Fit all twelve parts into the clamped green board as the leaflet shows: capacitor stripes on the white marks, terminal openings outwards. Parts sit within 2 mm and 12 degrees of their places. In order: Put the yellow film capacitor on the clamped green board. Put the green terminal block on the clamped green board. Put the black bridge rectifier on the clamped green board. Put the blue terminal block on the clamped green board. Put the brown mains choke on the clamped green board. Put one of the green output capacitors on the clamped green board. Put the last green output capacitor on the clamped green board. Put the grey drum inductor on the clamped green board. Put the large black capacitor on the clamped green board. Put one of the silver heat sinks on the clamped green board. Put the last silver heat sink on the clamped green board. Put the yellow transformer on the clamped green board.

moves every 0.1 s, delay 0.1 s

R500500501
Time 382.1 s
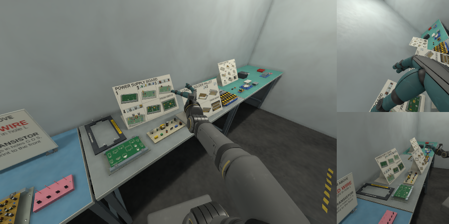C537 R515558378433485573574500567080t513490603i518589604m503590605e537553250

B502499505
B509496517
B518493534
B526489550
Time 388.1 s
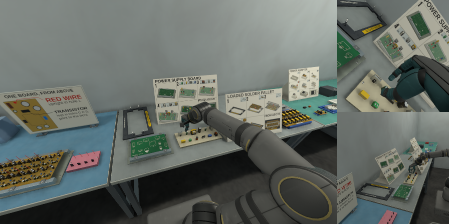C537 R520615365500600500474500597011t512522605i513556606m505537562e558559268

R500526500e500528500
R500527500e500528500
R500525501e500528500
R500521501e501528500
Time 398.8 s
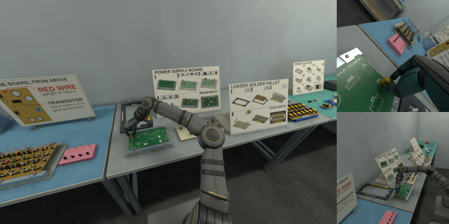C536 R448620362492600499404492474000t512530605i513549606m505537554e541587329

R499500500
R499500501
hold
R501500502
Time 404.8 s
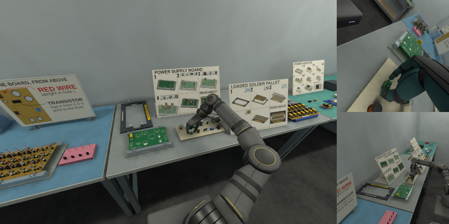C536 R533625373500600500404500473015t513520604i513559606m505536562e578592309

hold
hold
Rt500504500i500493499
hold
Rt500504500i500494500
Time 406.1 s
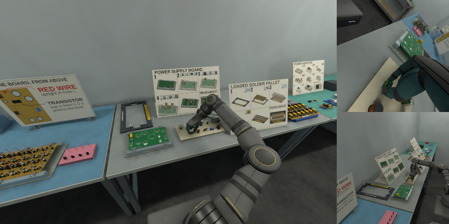C536 R533624373500600500404500473005t513525604i513550605m505537559e578591309

R472475507508513501500
R452477511513523503500t501507498m500500497
R435482512515531507500
R423487509515537510500
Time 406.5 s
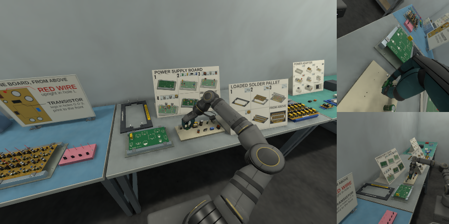C536 R521616376499599512400500493005t513526604i513550605m506537556e577585306

R417491504512540514500m500501498
R415494497508542517500
R416497490503543518500
R418498482497543518500
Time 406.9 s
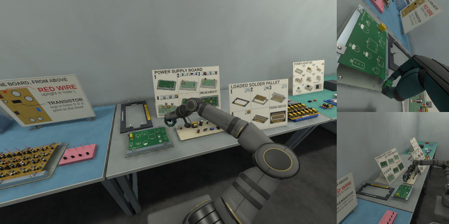C536 R494614377493597523408484537005t513526604i513550605m506538555e571572298

R420500474492542515500
R423500466488542512500
R425503459485542506500
R431508456483540501500
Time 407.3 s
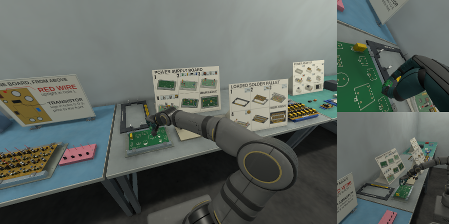C536 R469612366489598517438480576005t513526604i513550605m506538554e542552283

R439513456483536496500
R453514462485529494500
R468513471490521495500
R483511483494512496500
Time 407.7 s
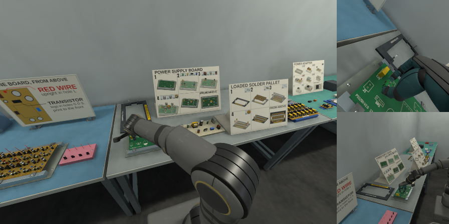C536 R452617353498600502468497595005t513526604i513550605m506538554e521551277

R492507492
R498503497
hold
hold
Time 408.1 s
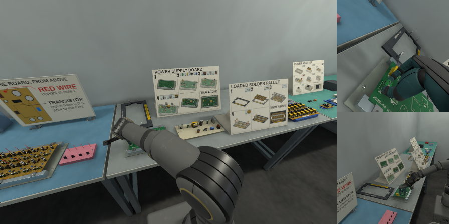C536 R450619350500600500472500596005t513526604i513550605m506538554e517552276

hold
R501502502499501501500
R501504503
R501504503
R501503503
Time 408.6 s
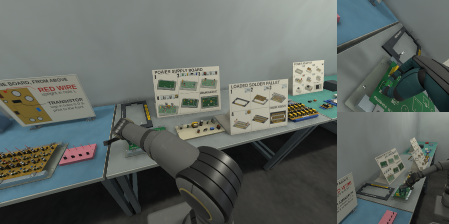C536 R450620351500600499473501596005t513526604i513550605m506538554e517552276

R500501502
R500500501
R500500500
R500500499
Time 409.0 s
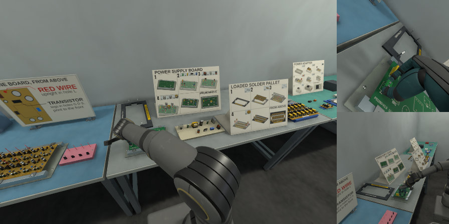C536 R450620351500600499473501596006t513525604i513550605m506538554e516552276

R501500499
hold
R502500501
hold
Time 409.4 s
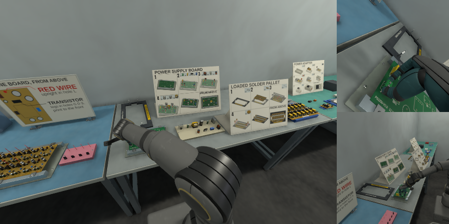C536 R450620351500600499473501596006t513525604i513550605m506538554e517552276

R501501502
R501502501
R500502501
R500502500
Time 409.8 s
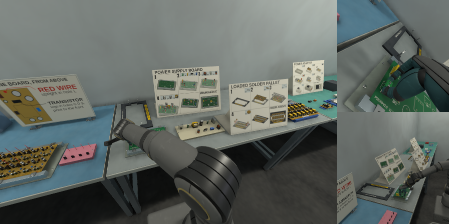C536 R451621351500600499473501596006t513525604i513550605m506538554e517552276

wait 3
R501501501t501506499i501495499
Rt500502500i500498500
Rt500499500i500501500
Rt500499500
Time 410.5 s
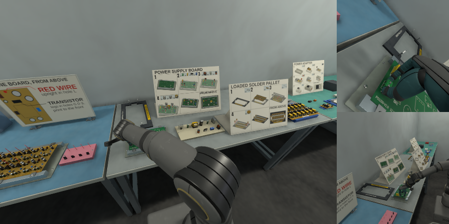C536 R450621351500600499473501596007t513525605i513551606m506538554e516552276

Rt500498500i500502500
Rt500497500i500503500
R501499500t500496500i499504500
R501496501t500498500i499505500m500500502
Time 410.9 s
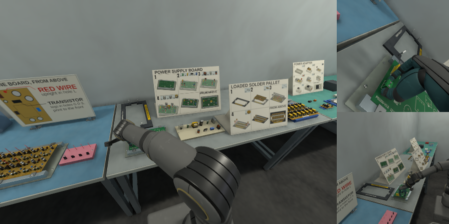C536 R450621351500600499473501596011t513521605i513554606m506538554e516552276

R504489504t500500499m500501503
R509482510502500502500t500501500m500499505
R522481521505500504500m500500503
R536483533507500506500
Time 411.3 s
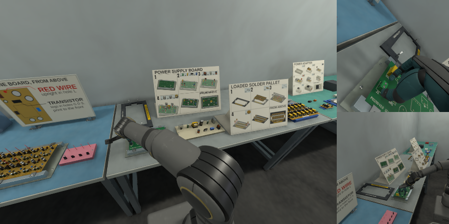C536 R453617354498600501473498596013t513521604i512557606m506537559e519551277

R550488542509500506500m500500502
R559492546510500505500
R565495546511500504500e534500505
R568496543510500502500m499500502
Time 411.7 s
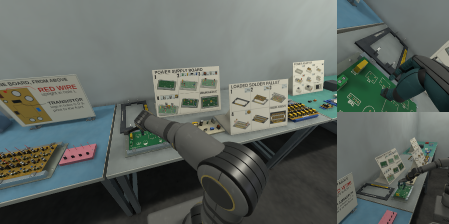C536 R470614368492599512473487595013t513522605i512557606m506537560e529550278

R571497538508500500500
R573498534507501498500m500500501
R576499529505501496500
R577500524503501495500e539507503
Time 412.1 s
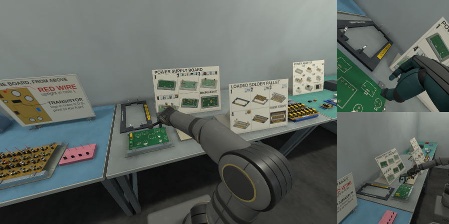C536 R492613380492598520474479594013t513522605i512557606m505537562e540551279

R579500517500501495500e546511502
R579501512498501495500
R580502506495500495500
R580503501493500495500
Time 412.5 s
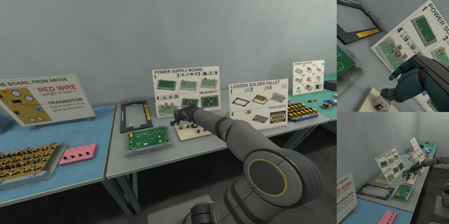C536 R518613385498598519473481594013t513522605i512557606m505537562e555555280

R581504496490500496500
R579505492489500498500
R572507489488500499500
R562510487489500501500
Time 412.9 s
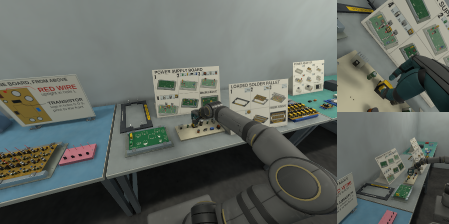C536 R544614383501600508472492596013t513522605i512557606m505537562e569563278

R544513490491500501500
R527515493e515512499
R512512497
hold
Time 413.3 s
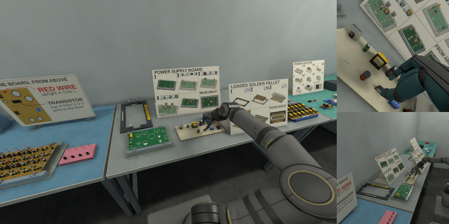C536 R555619380500600501472499596013t513522605i512557606m505537562e575568277

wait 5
R500500501
hold
hold
R499502501t500503500i501495500
R499504501i501495499
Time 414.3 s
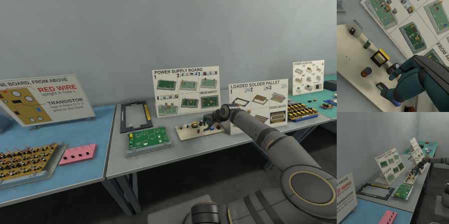C536 R555620380500600500472500596013t513522605i512557606m505537562e575568278

R499508501t500507499i501491498m500500498
R500510500t500501500i500498500m500500501
R500512500t500503499i500496499m500499500
R500511500t500499500i500502500m500500501
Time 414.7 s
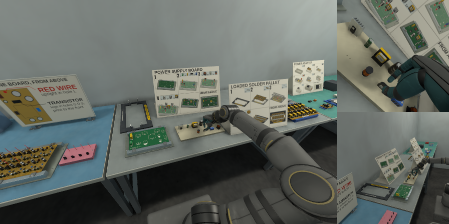C536 R555622380500600500472500596005t513526604i513551605m506537562e575568278

R500508501i500502500
R500504501t500499501
hold
hold
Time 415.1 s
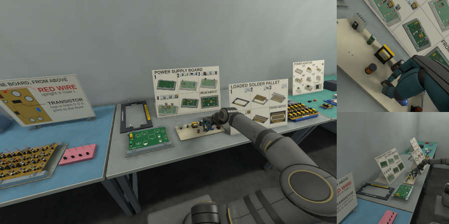C536 R555625380500600500472500596006t513526605i513552605m506537562e575568278

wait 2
Rt500507500i500497501
hold
Rt500507499i500495500
Rt500506499i501493499
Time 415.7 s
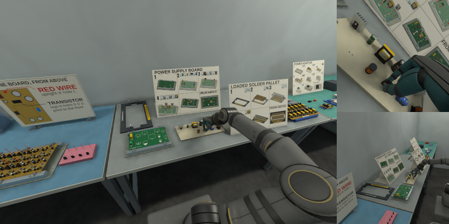C536 R555625380500600500472500596000t513532605i513549606m506537562e575568278

R499496501t500505500i501493500
R499489501t500503499i501497499
R491480503501500500500t501507497i501493497m500500498
R479473506504500499500m500500497
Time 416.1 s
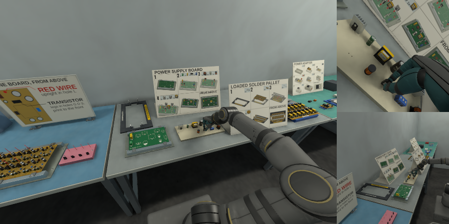C536 R555622380500600501472499596000t513533605i514547606m506537562e575568278

R461473510508500499500t501509497i501492497
R444477513511500499500m500500497
R431484512512500500500t501508498i501493498
R425489510512500501500
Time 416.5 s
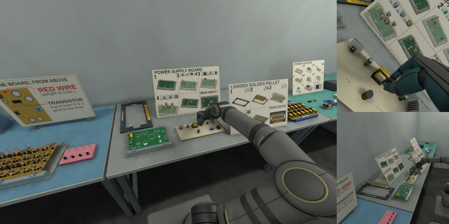C536 R540614384501599511472490596000t513533605i514547605m506537558e567562279

R422493505510500503500i501492498m500500497e457478503
R422495500508500504500e456480502
R422497494506499505500
R423498489503499505500
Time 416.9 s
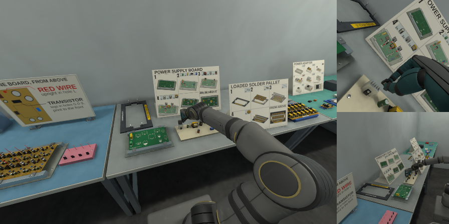C536 R515612384498598520473480594000t513533605i513546606m506537555e553554279

R424500482500499505500
R426500477497499505500
R428501470495499503500
R431502465493499502500
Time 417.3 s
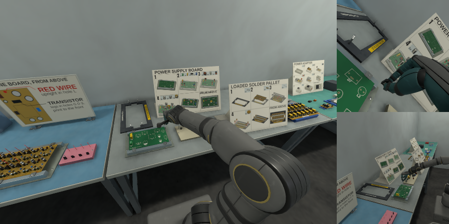C536 R487612376493598518473481594000t513533605i513546606m506537555e540551278

R434503459491500500500
R437504455489500498500
R443505454489500496500
R450508456489499494500
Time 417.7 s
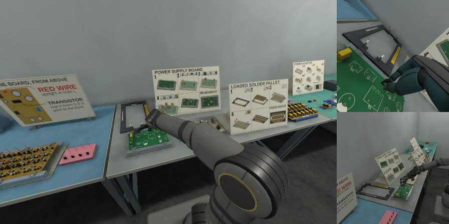C536 R470613363495599509473490596000t513533605i513546606m506537555e532550277

R462512464491499495500
R476515476494500496500
R488514487496500498500
R496509495
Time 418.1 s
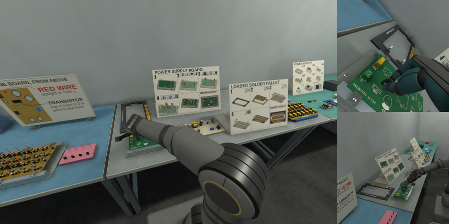C536 R460617353500600501472499596000t513533605i513546606m506537555e526550277

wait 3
R501500501
hold
hold
R502500501
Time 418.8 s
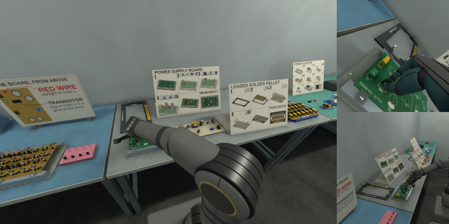C536 R459618353500600500472500596000t513533605i513546606m506537555e525551277

hold
hold
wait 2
R501503499506502502500
R502505497510504504500
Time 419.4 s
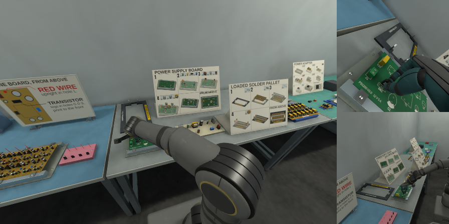C536 R460618353500600500472500596000t513533605i513546606m506537555e526550277

R501505497510503505500
R501502499
hold
R500500501
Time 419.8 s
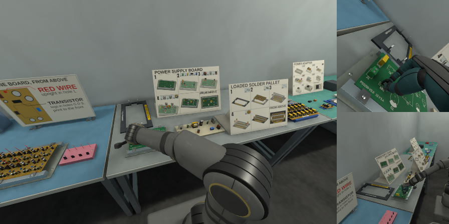C536 R460620352496599510476490596000t513533605i513546606m506537555e529550277

R500500500
R500500499
hold
R502500500
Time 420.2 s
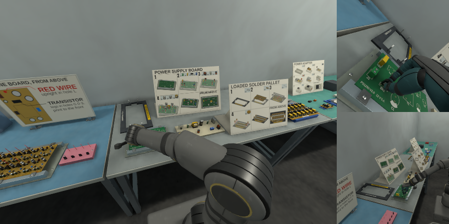C536 R460620352496599510476490596000t513533605i513546606m506537555e529550277

hold
R502501502
hold
R500502501
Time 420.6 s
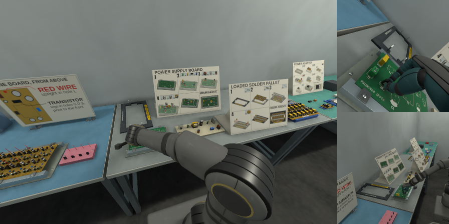C536 R460620352496599510476490596000t513533605i513546606m506537555e529550277

R500502500
R500503500
hold
hold
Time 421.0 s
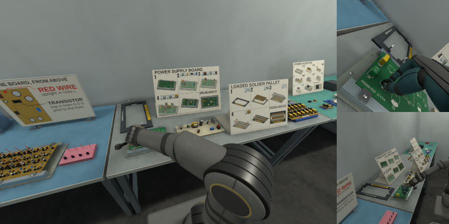C536 R460621352496599510476490596000t513533605i513546606m506537555e529550277

hold
R500501501t501506498i501494498m500500499
Rt500502499i500498499
Rt500499500i500501500m500500501
Rt500499500m500500501
Rt500498500i500502500
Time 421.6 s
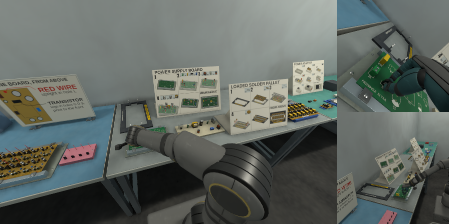C536 R460621352496599510476490596000t513532605i513547606m506537555e529550277

Rt500498500i499503500
R501498501t500494500i499505500m500500501
R501495501t500491500i499508500m500500502
R503486503t500493500m500501503
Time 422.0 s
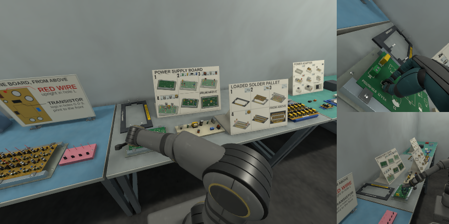C536 R460621352496599510476490596003t513528605i513551606m506537556e529550277

R507478507501500501500m500501503e514500503
R520474519504500502500m500500502
R533474533507500504500m499500502
R549480545508500505500
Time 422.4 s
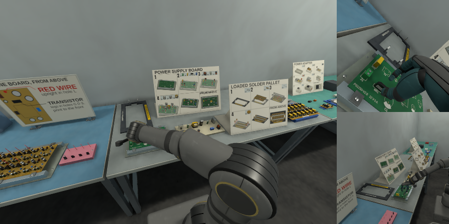C536 R463614355494599512476487596012t513523605i512556606m506538559e535550278

R559485550509500505500m500500502
R566490550509500503500e527505501
R570494547508500500500e526505502
R573496543507500498500m500499501e528507504
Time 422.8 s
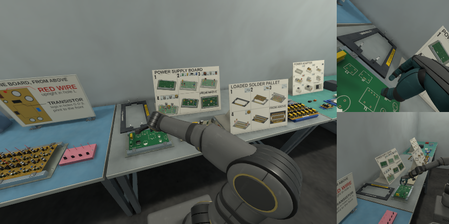C536 R481609371489597521476477594012t513523605i512557606m505538561e544552278

R576497538505500496500
R579498532503500495500
R580499527501500494500
R582501520498500494500e548522505
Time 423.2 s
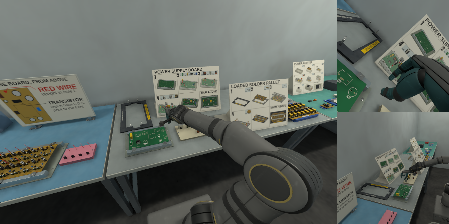C536 R505608384493596526475473593011t513522605i512557606m505537562e555555280

R583502514495500494500e550527504
R584504507492500494500e549531502
R584505502490500495500e543532500
R584507496488500497500e538532499
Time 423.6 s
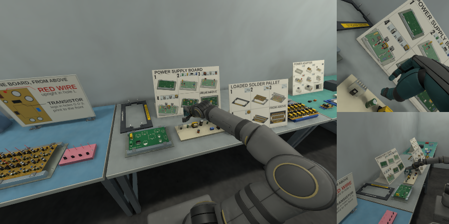C536 R532609388499598521473479594011t513522605i512557606m505537562e570565281

R582510491486500498500e533530499
R574516488486500500500
R563522487487500501500
R543526490490500501500
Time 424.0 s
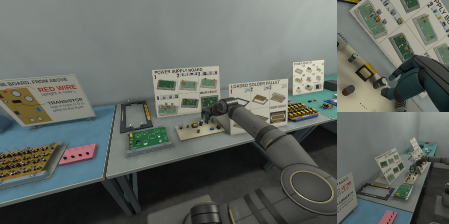C536 R558613385501600507473494596011t513522605i512557606m505537562e580574280

R524526494
R509519498
hold
hold
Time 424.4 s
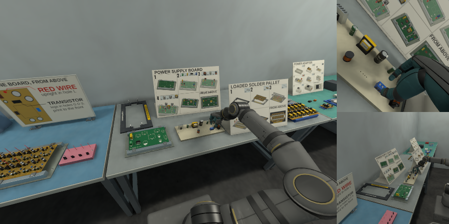C536 R567620383500600500473500596011t513522605i512557606m505537562e583577281

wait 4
R499499500
hold
hold
R499504500
R499508500
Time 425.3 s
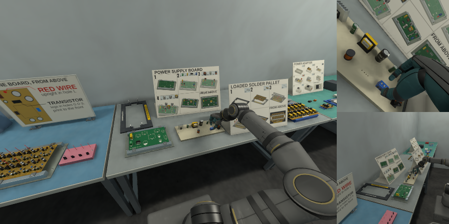C536 R566621383500600500473500596011t513522605i512557606m505537562e582577280

R499511500
R499511500
R499509500
hold
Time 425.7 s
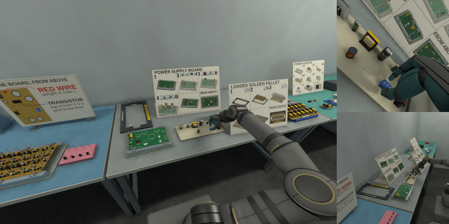C536 R566624383500600500473500596011t513522605i512557606m505537562e583577280

hold
hold
hold
Rt500506500i501492500
hold
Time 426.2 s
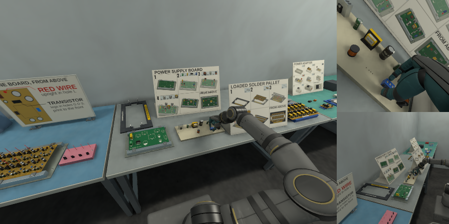C536 R566625383500600500473500596011t513523605i512556606m505537562e583577280

Rt500506499i501492499
Rt500506499i501492499
Rt500503499i500496499
Rt501507498i501492497m500500499
